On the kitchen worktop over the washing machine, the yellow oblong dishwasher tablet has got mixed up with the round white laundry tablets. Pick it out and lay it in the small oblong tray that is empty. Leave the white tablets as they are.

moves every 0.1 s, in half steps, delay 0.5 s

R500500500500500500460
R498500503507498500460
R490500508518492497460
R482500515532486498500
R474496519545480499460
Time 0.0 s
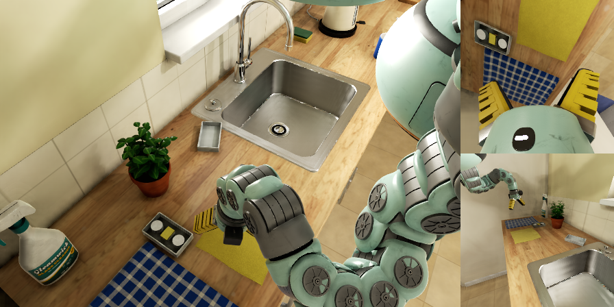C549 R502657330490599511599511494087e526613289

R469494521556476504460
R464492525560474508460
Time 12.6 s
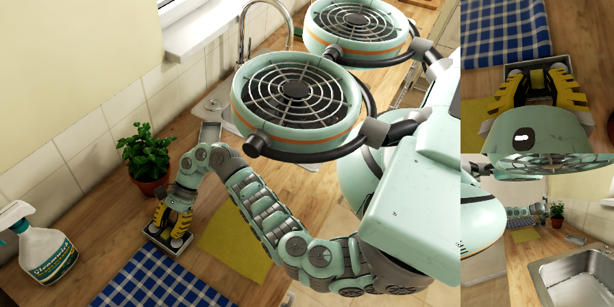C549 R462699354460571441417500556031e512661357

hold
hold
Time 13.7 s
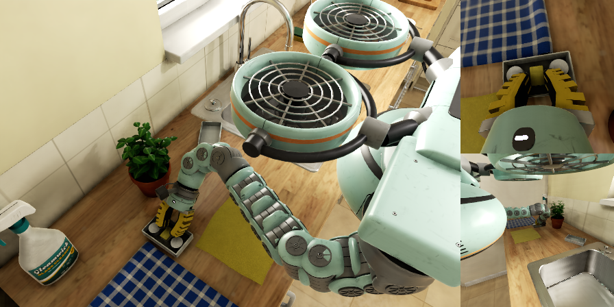C549 R462699354460571442417500556023e513661357

hold
hold
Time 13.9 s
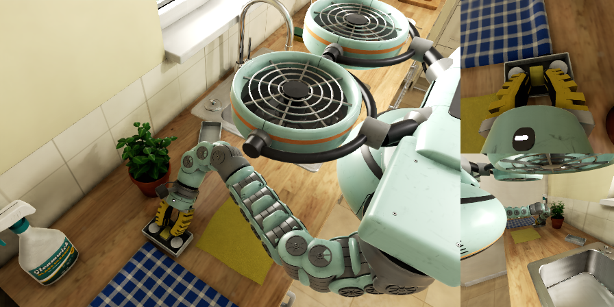C549 R462696354460571442417500556023e513659357

hold
hold
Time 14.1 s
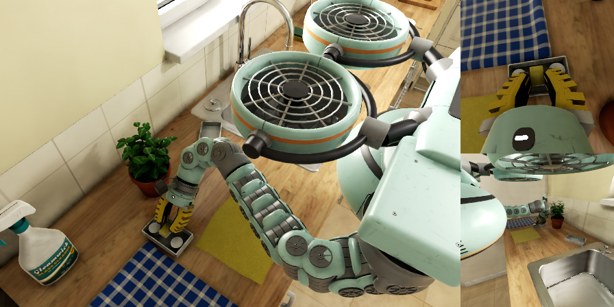C549 R462693355460571442417500557022e512657357

R504496505490506501500
R508492510478512501500
R513486513464520502500e520496524
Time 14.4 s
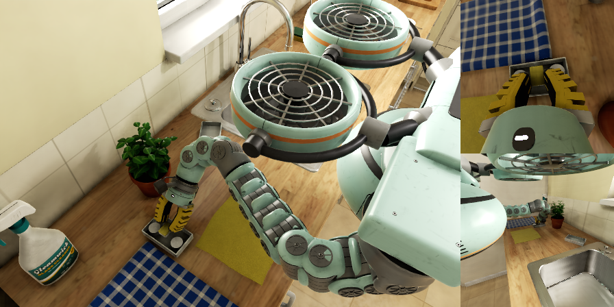C549 R462693354460571442417500556022e512657357

R517482515456524504500e523492528
R520480517454528503500
R517478518454528503500e528480527
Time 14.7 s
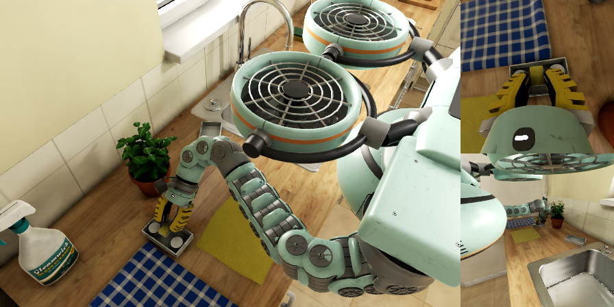C549 R463692355459569441418501557022e513657357

R520480524453530497500e533476534
R525482536451536492500e543472540
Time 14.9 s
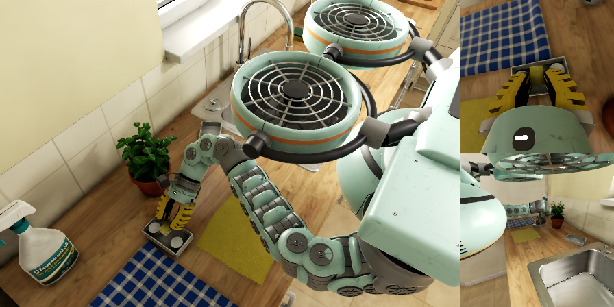C549 R464691356455562436422508562022e514656360

R532488555460540481500e551468547
R538492572472540469500e549470539
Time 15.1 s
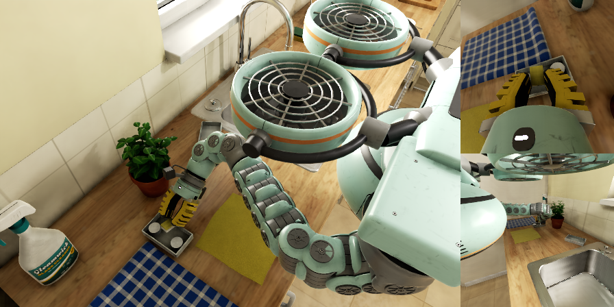C549 R466689358447550431428518567022e517655362

R534492591495538462500e534470521
R525492597519532458500e511466504
